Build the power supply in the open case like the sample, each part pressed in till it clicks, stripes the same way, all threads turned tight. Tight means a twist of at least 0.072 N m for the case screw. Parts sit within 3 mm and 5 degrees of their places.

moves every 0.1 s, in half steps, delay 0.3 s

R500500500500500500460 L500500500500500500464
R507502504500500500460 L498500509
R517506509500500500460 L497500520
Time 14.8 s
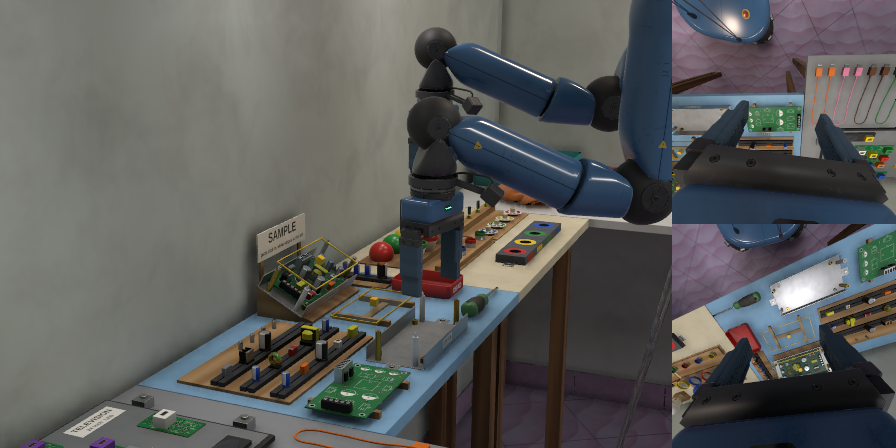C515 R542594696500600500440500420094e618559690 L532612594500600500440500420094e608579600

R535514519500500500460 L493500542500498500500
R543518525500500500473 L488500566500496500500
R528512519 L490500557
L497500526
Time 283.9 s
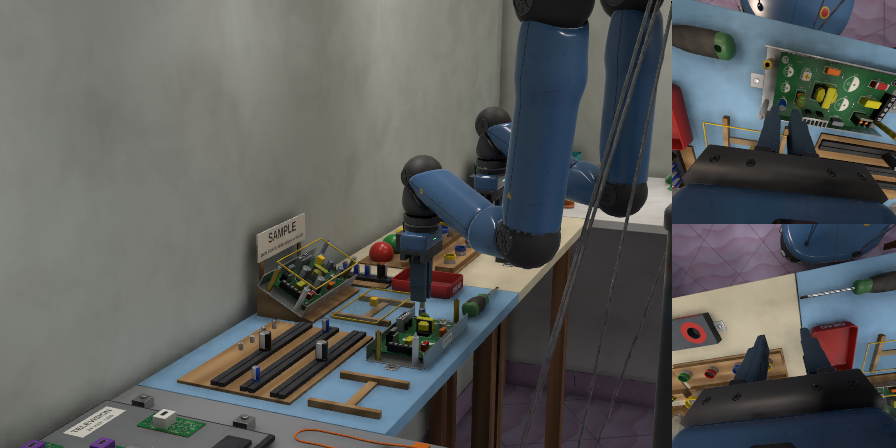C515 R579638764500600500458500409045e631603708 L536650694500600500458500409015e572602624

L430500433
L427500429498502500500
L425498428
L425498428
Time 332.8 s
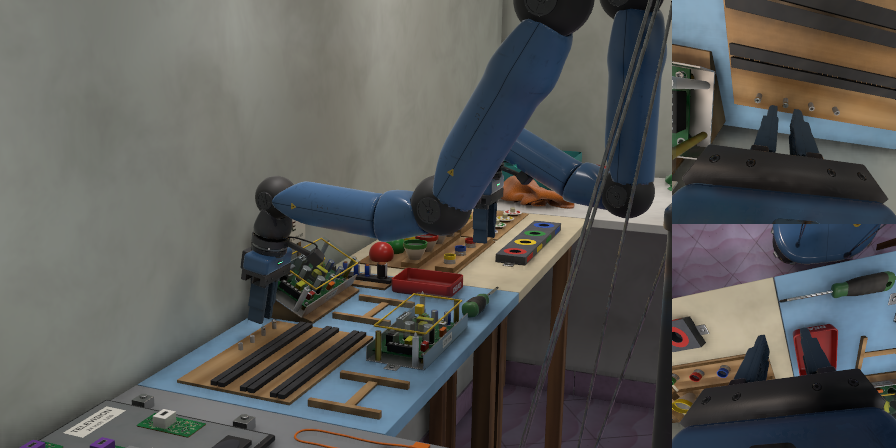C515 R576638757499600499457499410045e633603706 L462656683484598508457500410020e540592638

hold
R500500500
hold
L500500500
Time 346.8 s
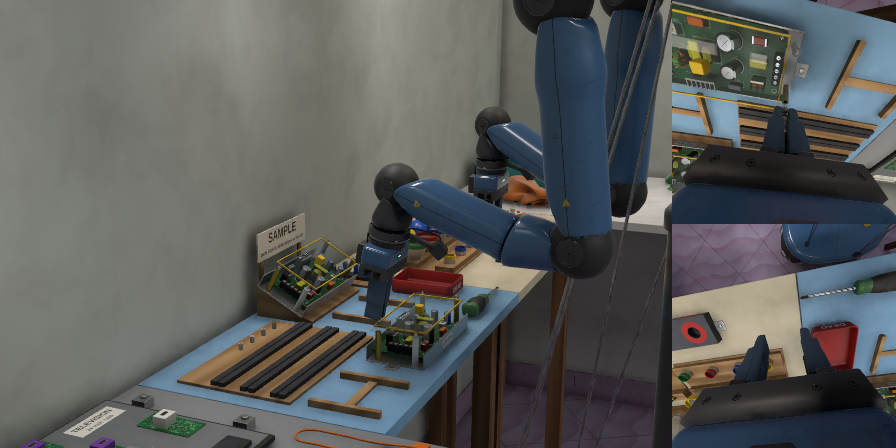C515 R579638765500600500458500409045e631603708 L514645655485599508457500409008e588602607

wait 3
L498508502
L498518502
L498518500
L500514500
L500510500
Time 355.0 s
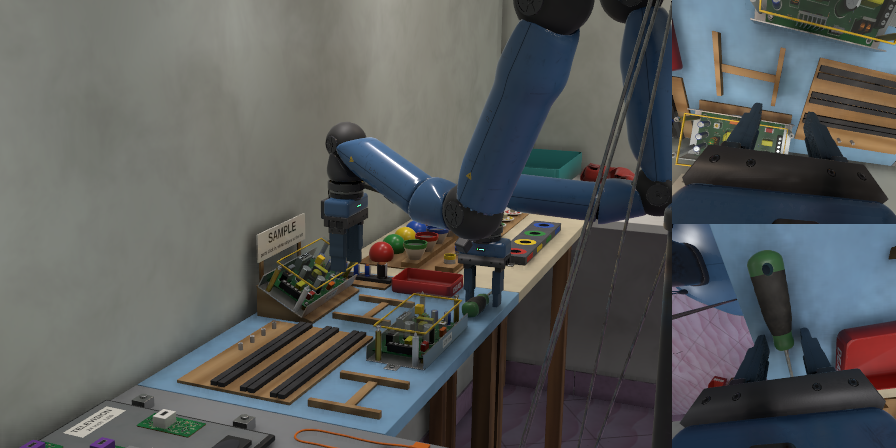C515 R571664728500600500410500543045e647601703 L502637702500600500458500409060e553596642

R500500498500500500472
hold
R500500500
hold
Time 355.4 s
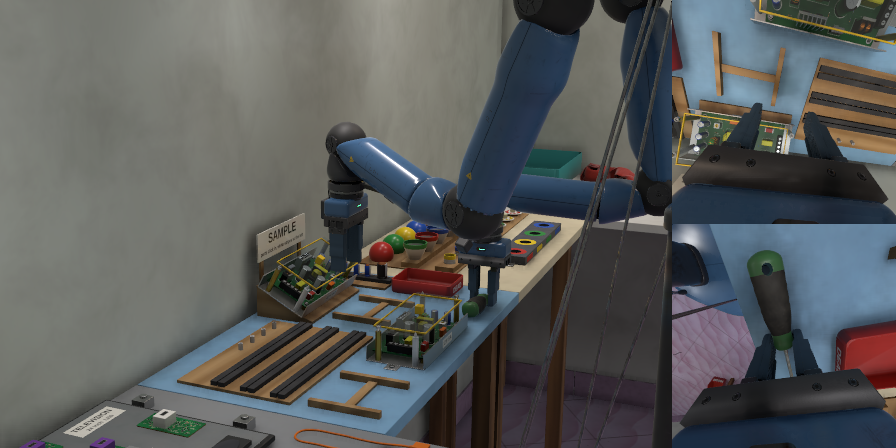C515 R571664728500600500410500543027e647601703 L502637702500600500458500409060e553596642

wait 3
R500496500 L500494500
R500484500e500486500 L500482500e498484500
R500468500e500468500 L500468500e500466500
R500454500e500458500 L500456500e498458500
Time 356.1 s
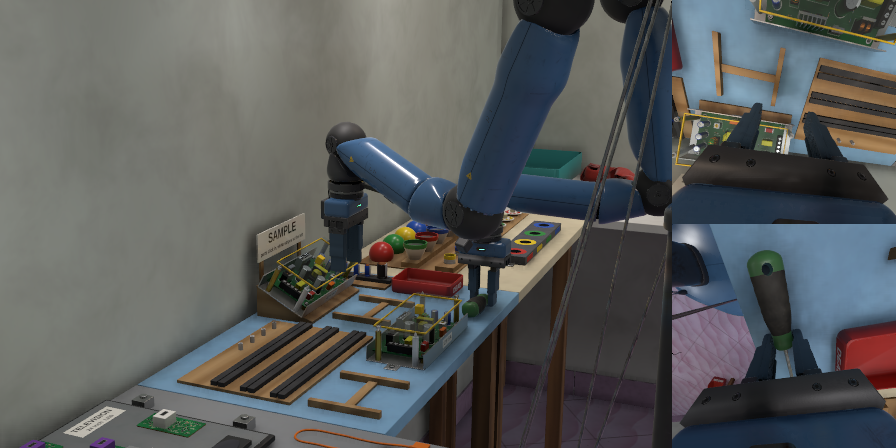C515 R571664728500600500410500543027e647601703 L502637702500600500458500409060e553596642

R500446500e500458500 L502448498e498458502
R500450498e500460500 L502450498e498458502
R502460498e500460500 L500460500e498460500
R500464500e500460500 L500464500e498460500
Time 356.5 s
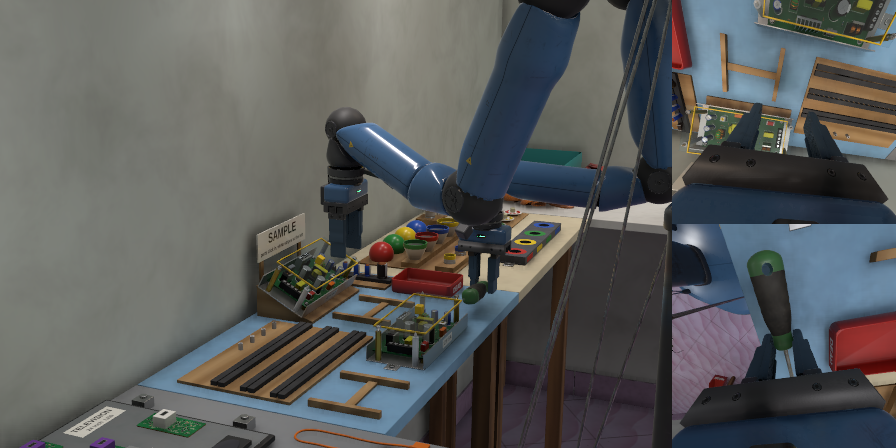C515 R571656728500600500410500543027e647595703 L502628702500600500458500409060e553590643

R500460502e500460500 L500460500e498460500
R500460500e500460500 L500462500e500460500
R500470498e500460500 L500472500e500460500
R500486500e500474500 L502486500e502476498
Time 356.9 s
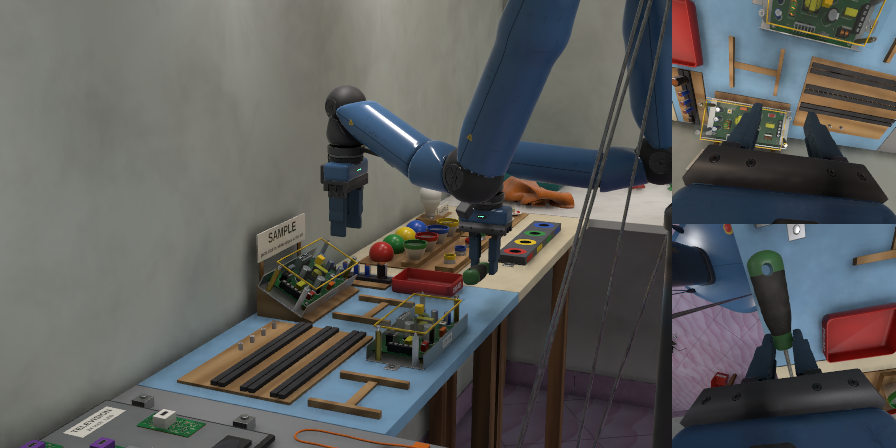C515 R571647728500600500410500543027e647586703 L502619702500600500458500409060e553581643

hold
L500500500
R500498500
hold
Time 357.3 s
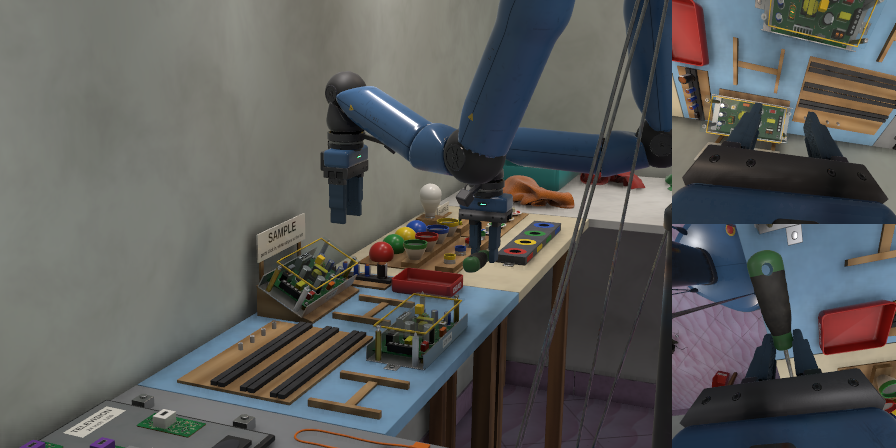C515 R571642728500600500410500543027e647578703 L502614702500600500458500409060e553573642

hold
R495496497496500503500
R486494492492500503500
R473490486485500507500
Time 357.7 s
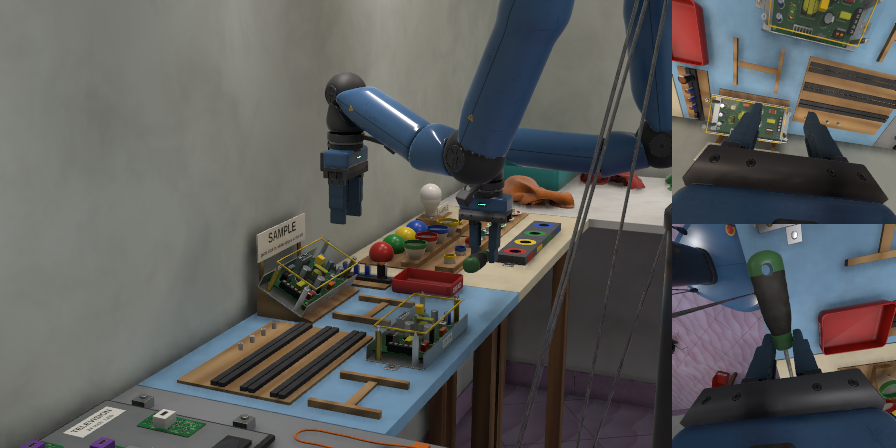C515 R571642728500600500410500543027e647579703 L502614702500600500458500409060e553573642

R462486480477500510500
R454482478472500513500
R449480474470500515500
R449480472468500516500
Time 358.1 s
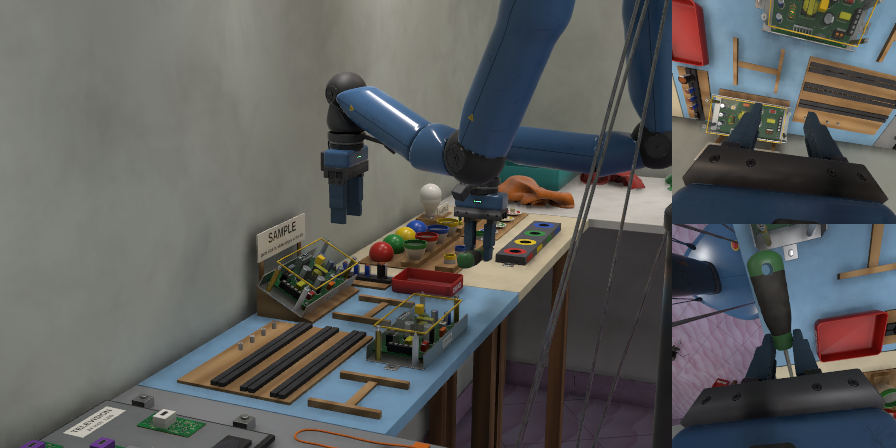C515 R567640726496600491410500543027e645579703 L502614702500600500458500409060e553573642

R449478472468500516500
R449478474468500516500
R449478474468500516500
R449478472468500516500
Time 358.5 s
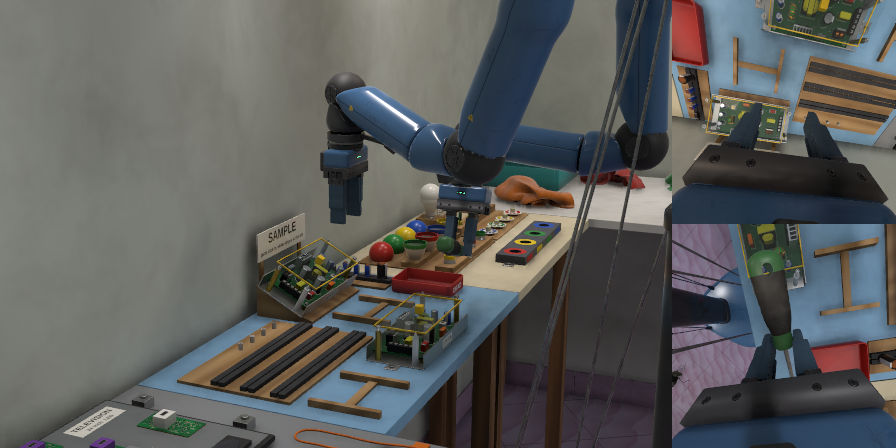C515 R555636720485594468410500543027e638580705 L502614702500600500458500409060e553573642

R451478472468500514500
R455480473468500514500
R457480473468500516500
R458482471468500516500
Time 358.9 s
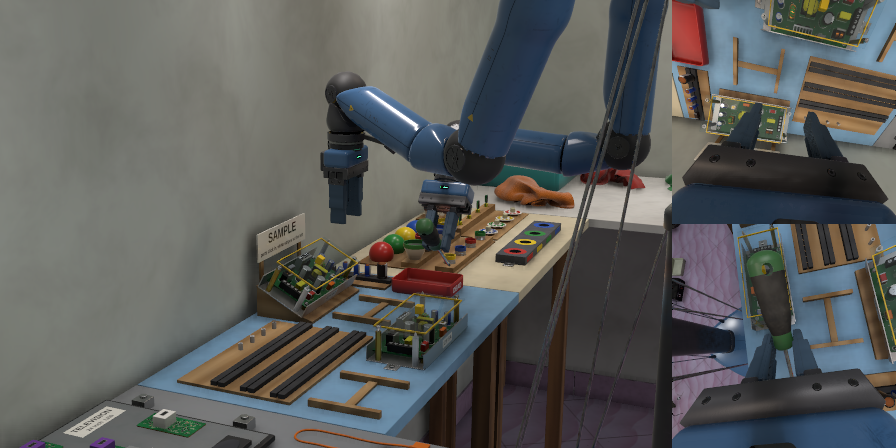C515 R544632714475581447410500543027e631580708 L502614702500600500458500409060e553573642

R460482470470500515500
R462484470470500515500
R464484470468500516500
R466484469468500516500
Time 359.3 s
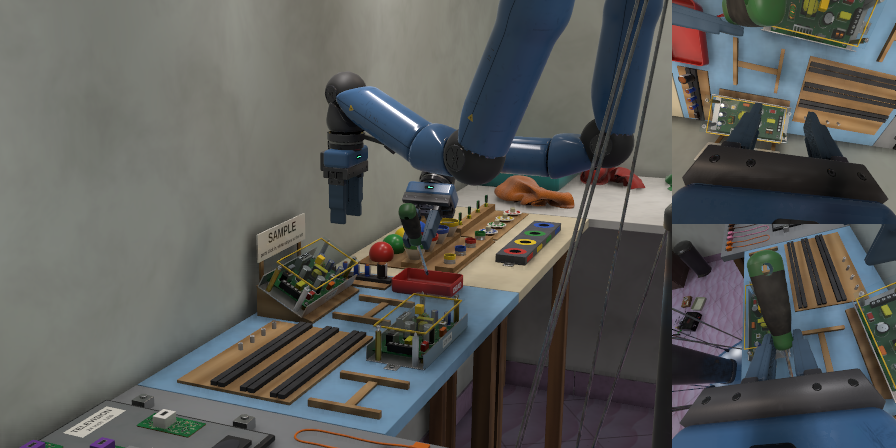C515 R534628707468562429409501542027e624580712 L502614702500600500458500409060e553573642

R467484471468500516500
R467484471468500514500
R467486471470500513500
R469486475472500515500 L508500497
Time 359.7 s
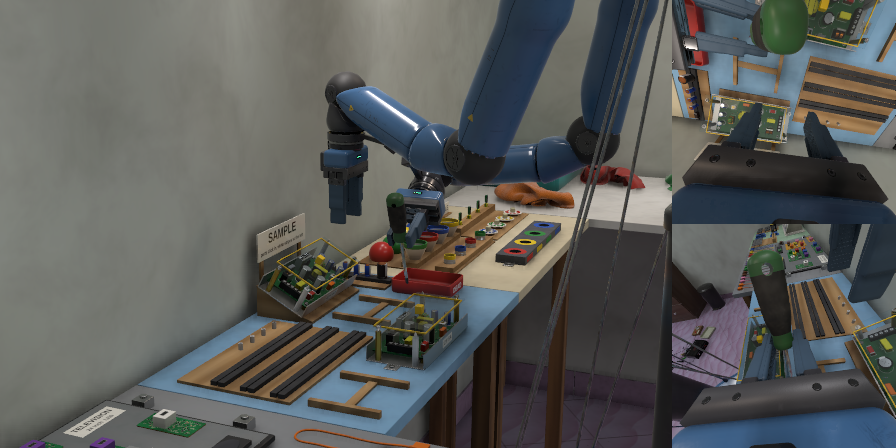C515 R526624700462539416409500542027e618579715 L502614702500600500458500409060e553573642

R472486478474500513500 L517500491
R481490485481502509500 L530498485500500498500
R490494490489500506500 L543498478
R497496492 L549498475
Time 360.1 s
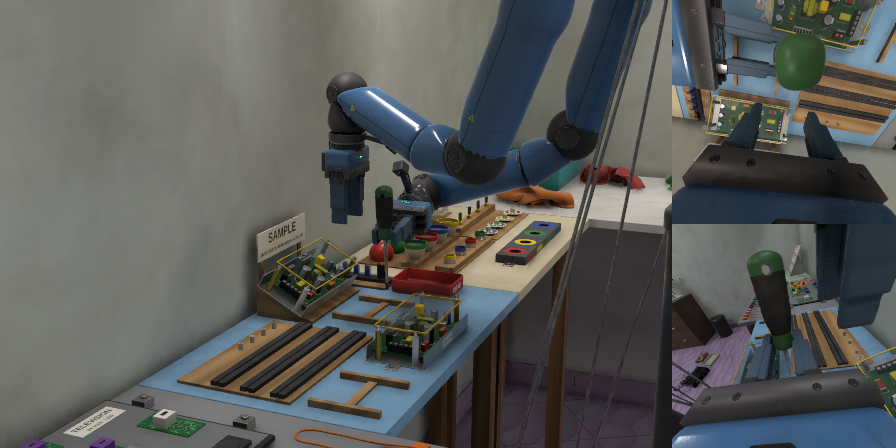C515 R519621694459514410409500541027e609577718 L503614701500600500458500409060e553573642

L547500478
L538502483
L524502488
L511500494
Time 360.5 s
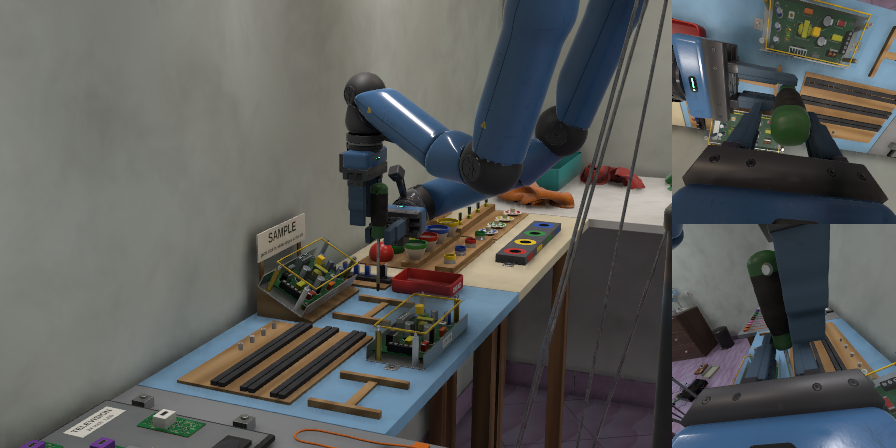C515 R516620692459506409409500541027e604576719 L512614697500600500458500409060e559576637

hold
hold
L500500500500500500460
L500500500500500500460
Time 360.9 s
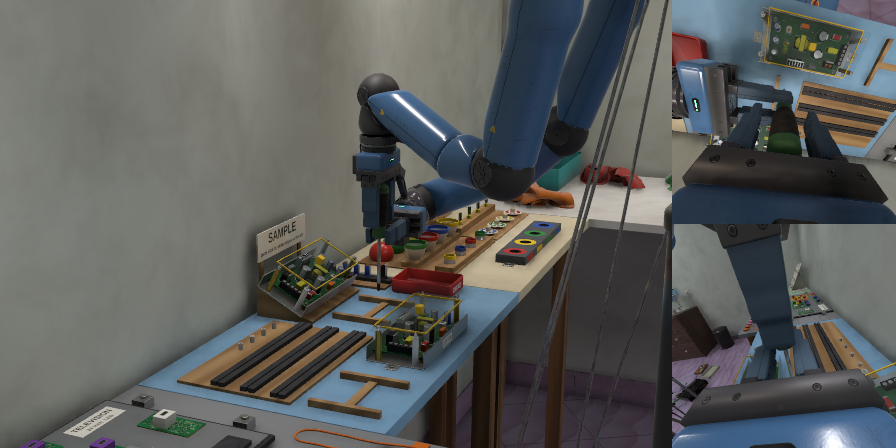C515 R516620692459506409409500541027e604576719 L517614694500600500458500409060e563578633

L500500500500500500460
L500498500500500500460
L500498500500500500463
L500500500
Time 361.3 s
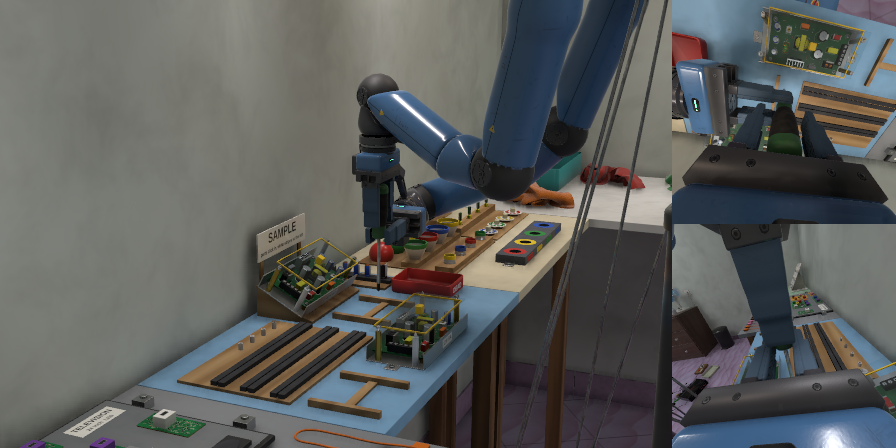C515 R516620692459506409409500541027e604576719 L517614695500600500458500409044e563578633

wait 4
R500498500500500500519
hold
hold
hold
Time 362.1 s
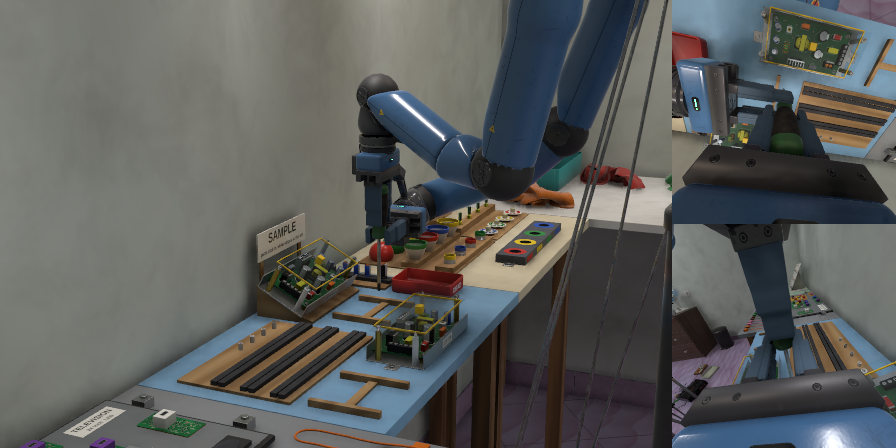C515 R516620692458506409409500542027e605576719 L517614695501600500458500409031e563578633

hold
hold
R503500504
R506500511
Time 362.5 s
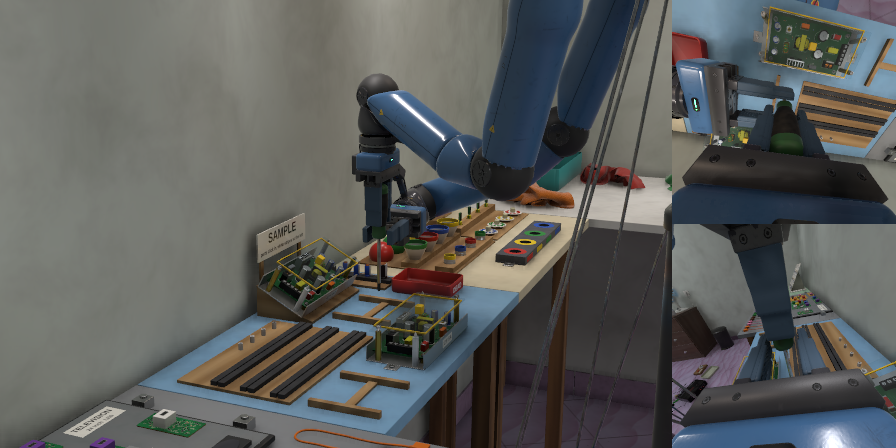C515 R516620692458506409409500542045e605576719 L517614695501600500458500409031e563578633

R510500521
R518500535
R522500547
R523500549
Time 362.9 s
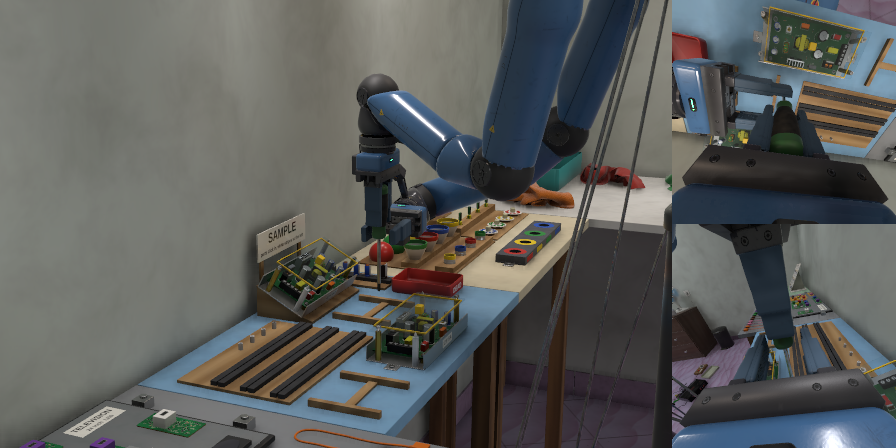C515 R517620694458506409409500542046e605576720 L517614695500600500458500409031e563578633

R519500541
R515500528
R509500515
hold
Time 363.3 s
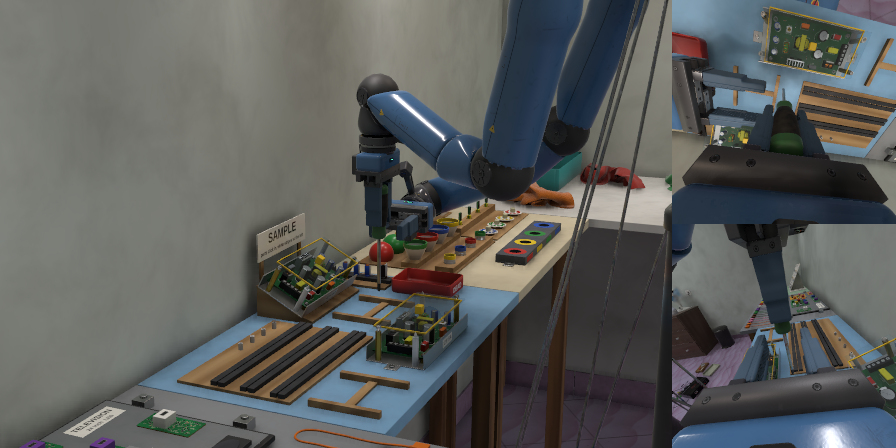C515 R521620703458506409409500542046e606576722 L517614695500600500458500409031e563578633

hold
hold
hold
R503500504502498502487 L500498486500498500500
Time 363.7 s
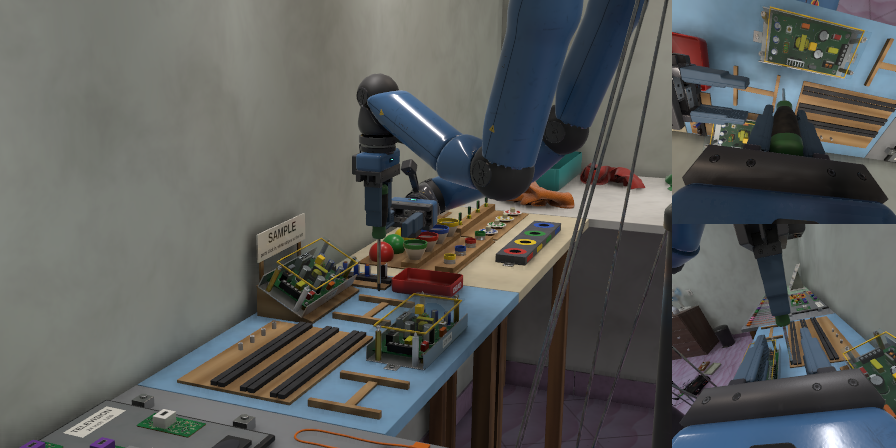C515 R523620707458506409409500542046e606576724 L517614695500600500458500409031e563578633

R507502507507494503500 L498498468500496500500
R512504510513488504500 L494498442500492502500
R517506515519484507500 L492498418500490502500
R522508521524482508500 L491498402500488502500
R524510522526480510500 L490498396500486502500
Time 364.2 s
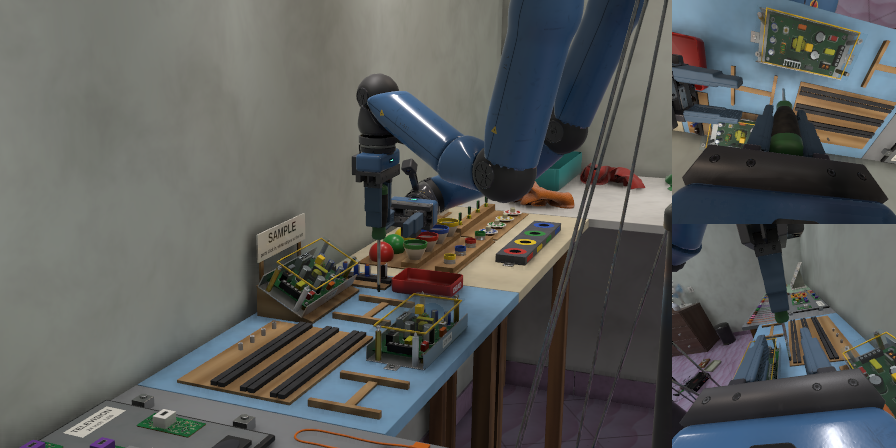C515 R524620708460507409408498540046e605575724 L517614691500600500459500409031e564578631

R524510522526478510500 L491498400500488500500
R523512525526478510500 L493498410500490500500
R523512525526478510500 L495498434500492502500
R523510525526480510500 L495500460498494502500
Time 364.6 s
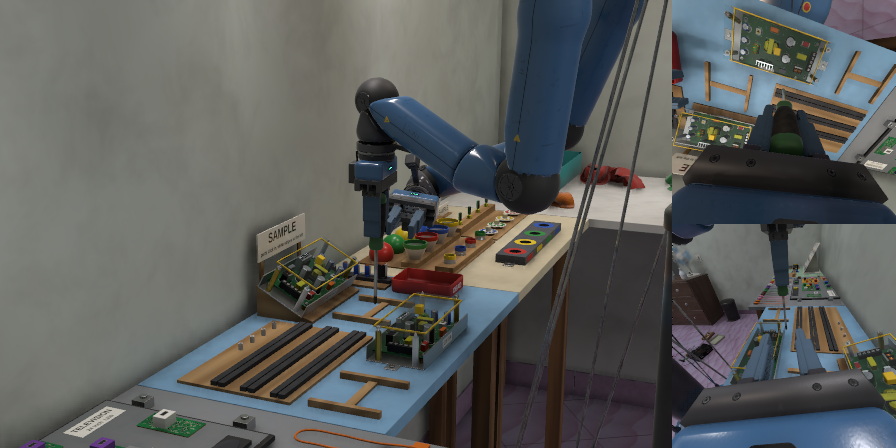C515 R528622712472521406404487526033e604575727 L515614671499600501468501405031e571580620

R523510526528480509500 L497500482
R523512526528478509500
R521512527526478510500 L500498500
R521510527526478510500
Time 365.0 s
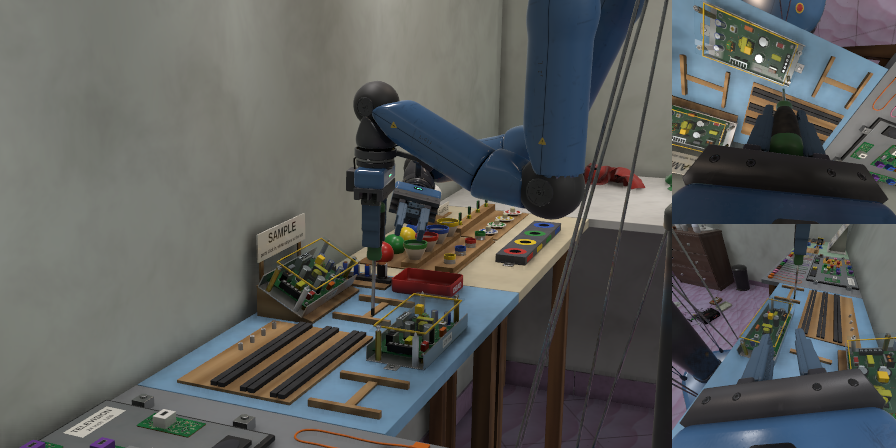C515 R533625718484538409403476506033e603574728 L513614656498600502474501403031e578580614

R523510526526480508500
R523510526526480508500
R521510527526478510500
R521512527526478510500
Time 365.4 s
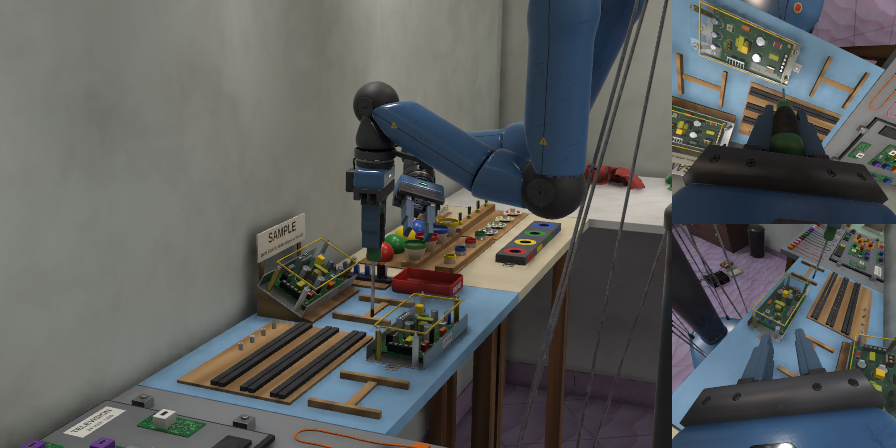C515 R538627724495556417406469485033e604574728 L513614655498600501474501403031e578580614

R523512526526480510500
R521510529526480510500
R519508529526478510500
R519508529526478510500
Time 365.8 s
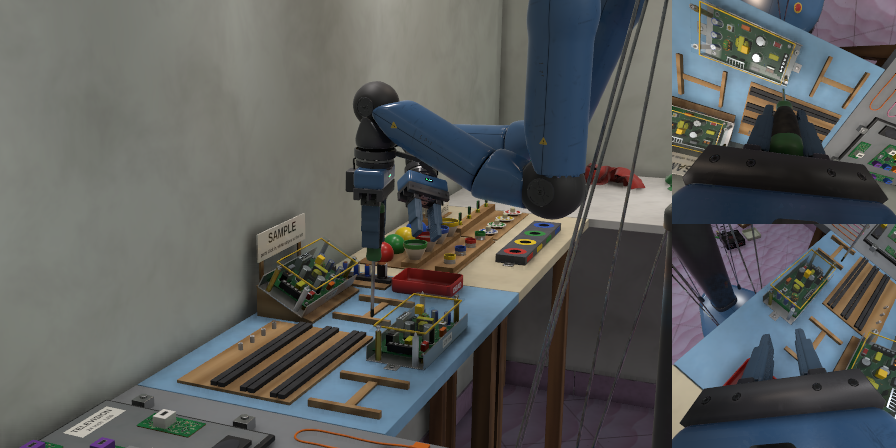C515 R543630730503571430413468464033e606575726 L513614655498600501474501403031e578580614

R519510529528480509500
R521510529528480507500
R519508529526478508500
R519508529526478510500
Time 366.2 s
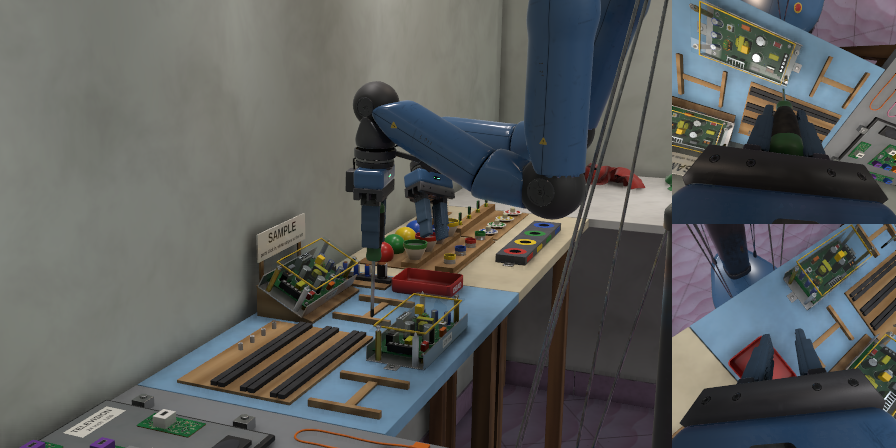C515 R547632737507584446423471444033e609577723 L513614655498600501474501403031e578580614

R518508531526480510500
R518508531526480510500
R518506531526478510500
R517506529526480510500
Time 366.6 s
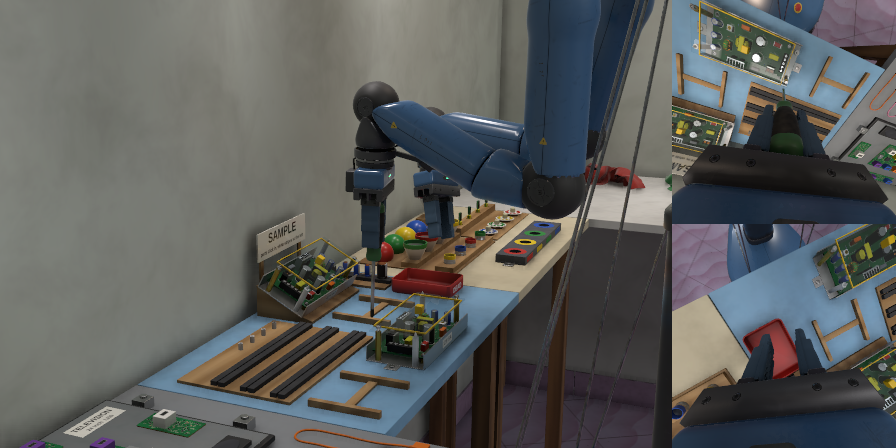C515 R552634744508594466435479427033e614578719 L513614655498600501474501403031e578580614

R517506528526482510500
R514506524522482508500
R509504517515488505500
R506502511511494502500
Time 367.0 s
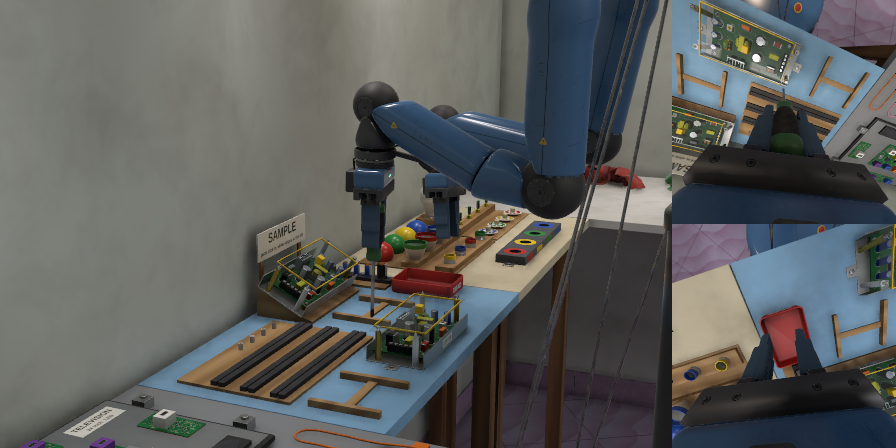C515 R555636751504599486449490415033e620580715 L513614655498600501474501403031e578580614

R503500506504496501500
hold
hold
L507500495500500498500
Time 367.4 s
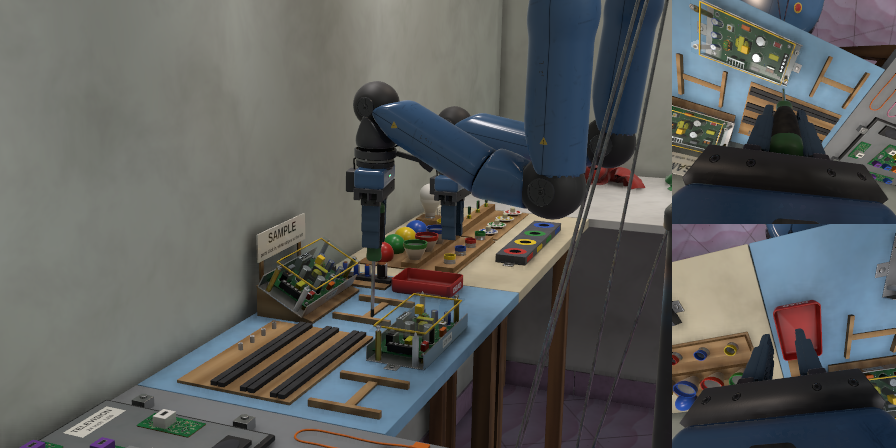C515 R558637755500600500458500409033e625580712 L513613655498600501474501403031e578580614

L512502490499500496500
L511508492
L508516497498500498500
L504516497
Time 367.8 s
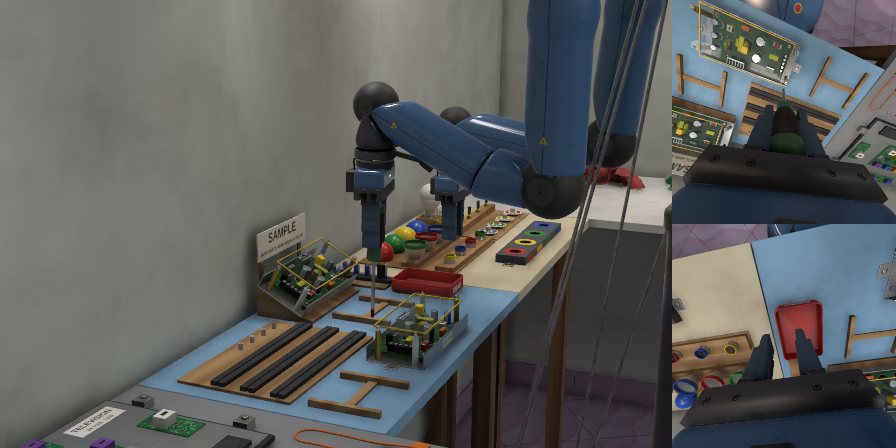C515 R558637755500600500458500409033e625580712 L514614655499600501474501403031e578580614

L500512500
L500506500
hold
hold
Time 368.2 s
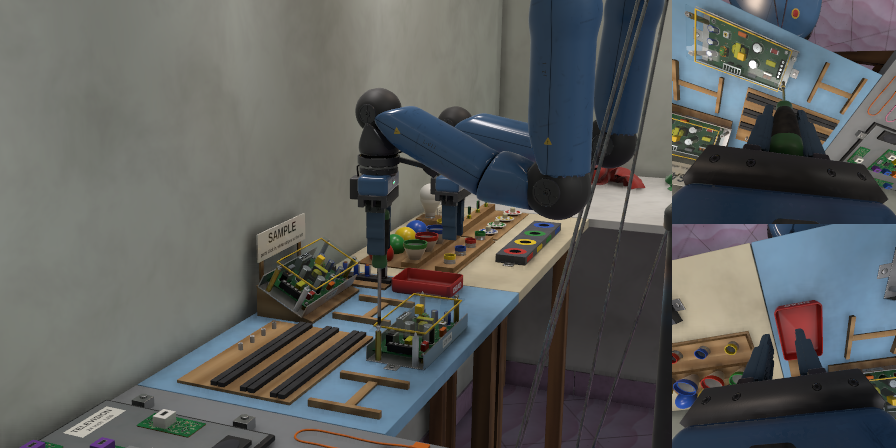C515 R558637755500600500458500409033e625580712 L515616654500600500474500403031e580580613

L500504500
L500506500500508498500
L502506500500546500500
L502506500500586500500
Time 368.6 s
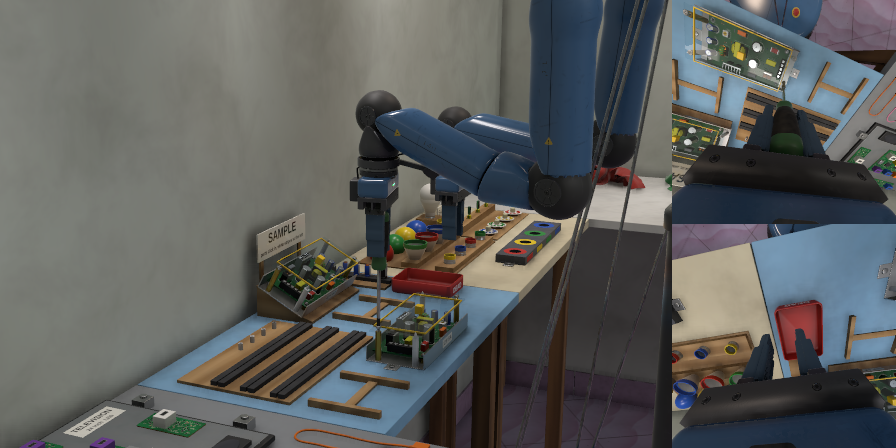C515 R558637755500600499458499409033e625580712 L515617654500600500474500403031e580580613

L498506502500606498500
L498504502500610498500
L500504498502608500500
L500504500502608500500
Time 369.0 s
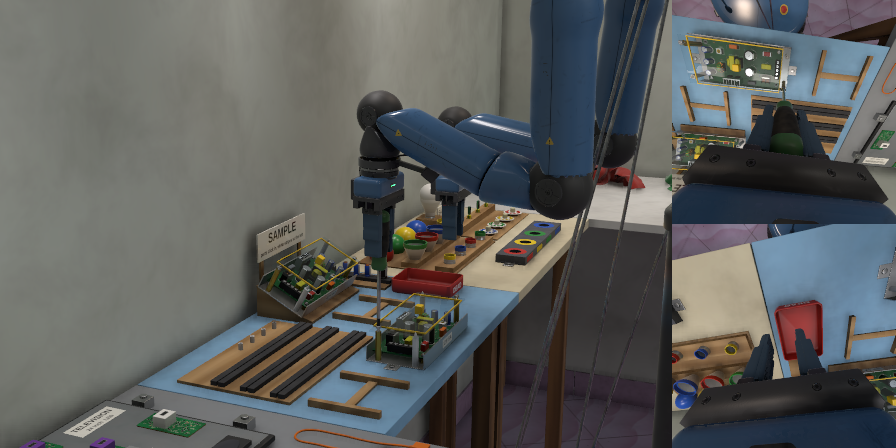C515 R558637755500600499458499409033e625580712 L515617654499600500443500418031e580580613

L500504502500610500500
L500504502500610500500
L502504502500610500500
L502504502500610500500
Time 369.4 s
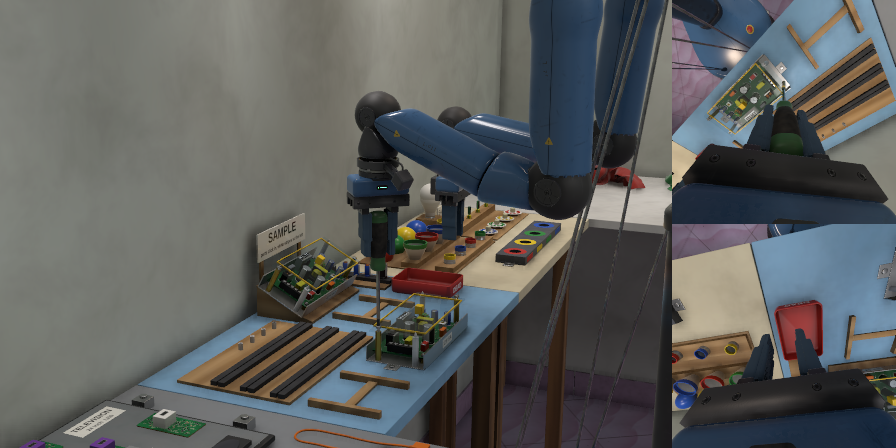C515 R558637755500600499458499409033e625580712 L515617654500600501401500486031e580580613

L502504500502610500500
L500504500502610498500
L500502502500608498500
L502502502500602500500
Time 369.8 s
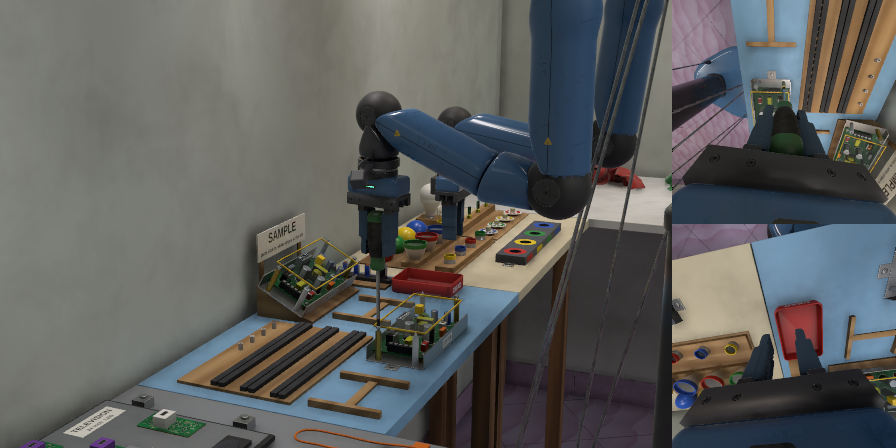C515 R558637755500600499458499409033e625580712 L515617655500600500424500565031e580580613

L502502500502564500500
hold
hold
hold
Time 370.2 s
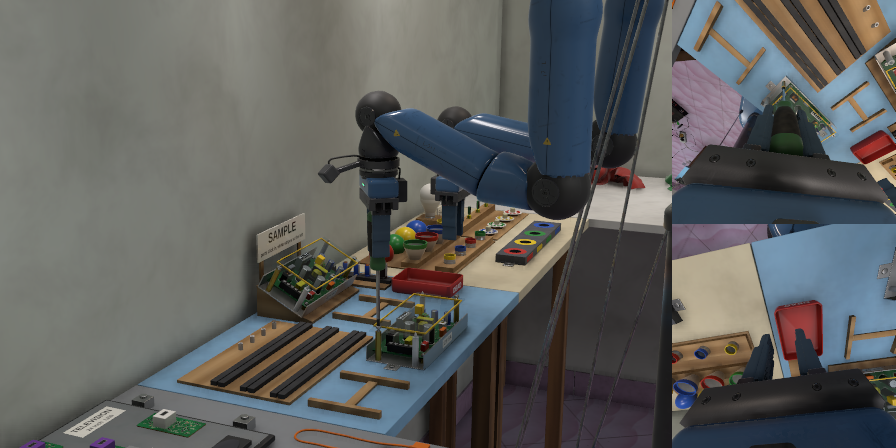C515 R558637755500600499458499409033e625580712 L515617655500600500494500600031e580580613

L500498500
L502496500500494500500
L502496500500454500500
L498496500500414498500
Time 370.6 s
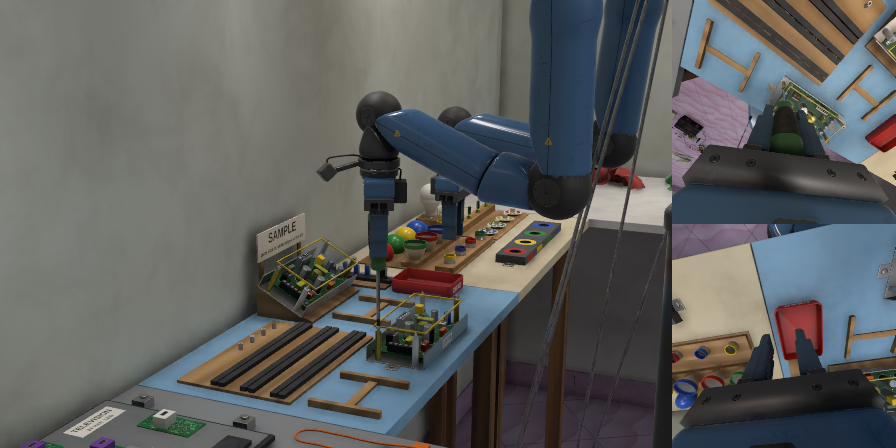C515 R558637755500600499458499409033e625580712 L515617654500600500504500600031e580580613

L498498500500396498500
L500500498500392500500
L500500500498392500500
L500498502498394500500
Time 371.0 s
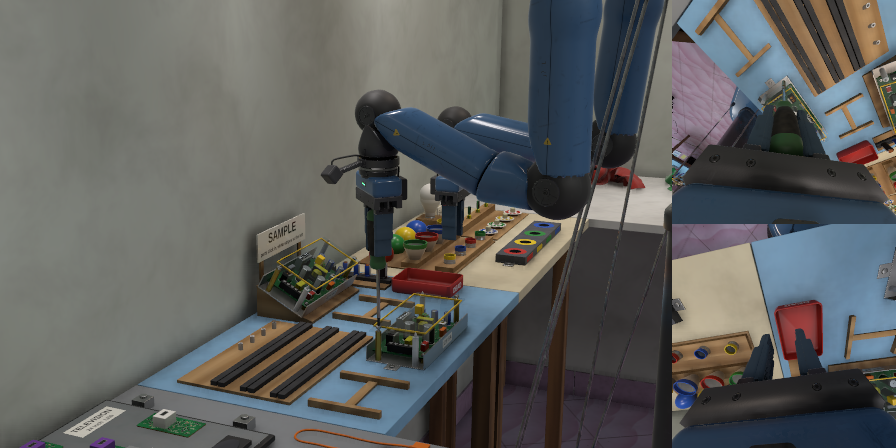C515 R558637755500600499458499409033e625580712 L515617654501600500460500592031e580580613

L500498498500394500500
L500498498500392500500
L502500498500392500500
L500500498500392500500
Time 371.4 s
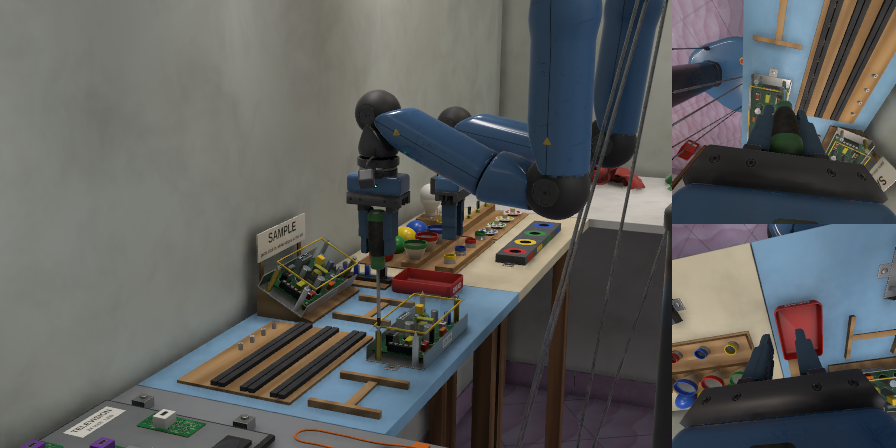C515 R558637755500600499458499409033e625580712 L515617654500600500406500533031e580580613

L500498500500392500500
L500498500500392498500
L500500498500392498500
L502500498500394500500
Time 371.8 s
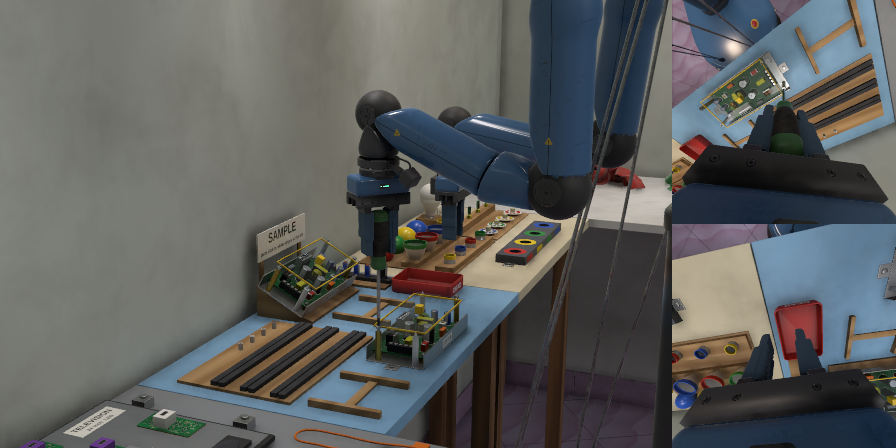C515 R558637755500600499458499409033e625580712 L515617654500600500412500452031e580580613

L500500502498394500500
L502498500500392500500
L502498500500392500500
L502500500500392500500
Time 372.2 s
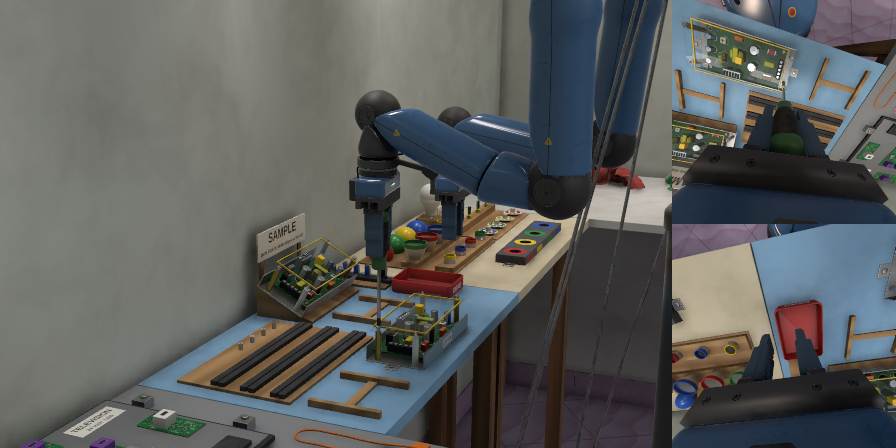C515 R558637755500600499458499409033e625580712 L515617654500600500475500403031e580580613

L502500500500392500500
L502498500500392500500
L502498500500392500500
L500500500500392500500
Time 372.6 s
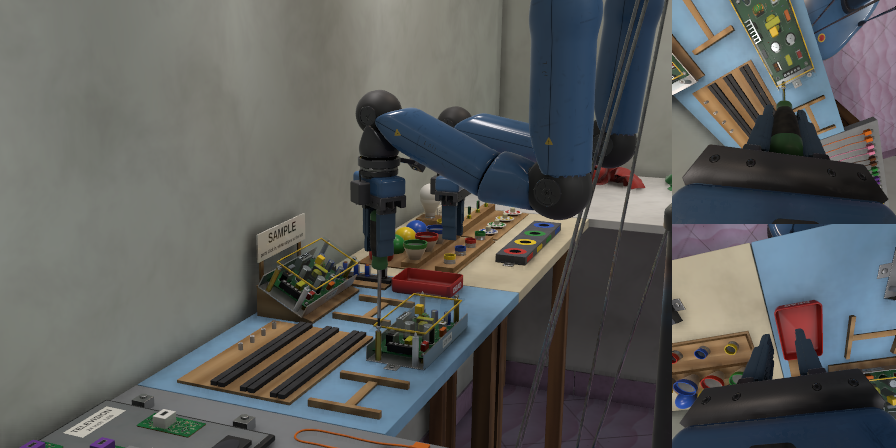C515 R558637755500600499458499409033e625580712 L516617654500600500555500417031e580580613

L500500502500394500500
L500500502500402500500
L500502500500438500500
L502506500500486500500
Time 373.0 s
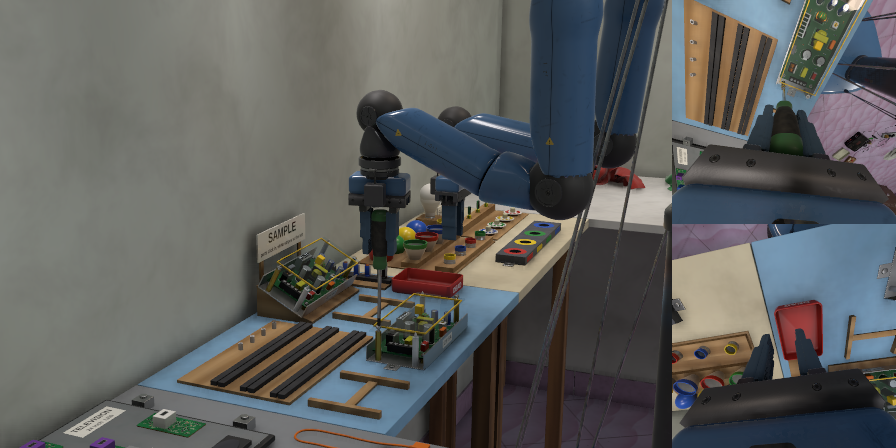C515 R558637755500600499458499409033e625580712 L516617654500600500599500484031e581580613

L502506500500542500500
L498506500500588498500
L498506500500606498500
L500504500500608500500
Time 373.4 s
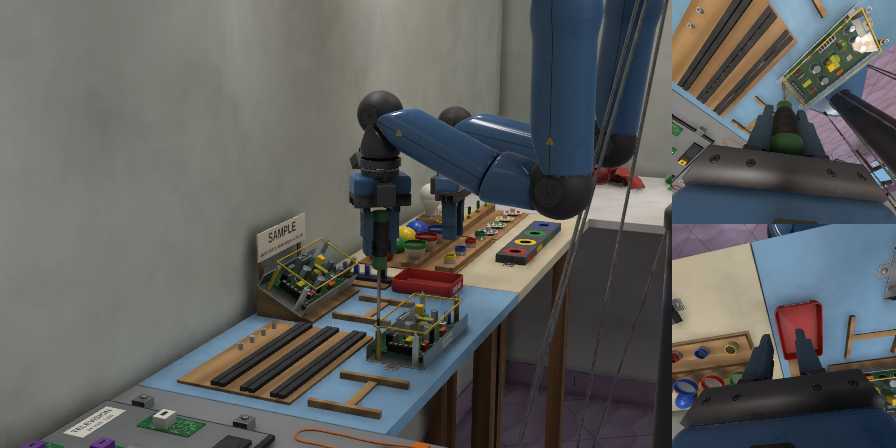C515 R558637755500600499458499409033e625580712 L516617654500600500599500515031e581580612

L500504498502610500500
L500504498502610500500
L500504500500610500500
L500504500500610500500
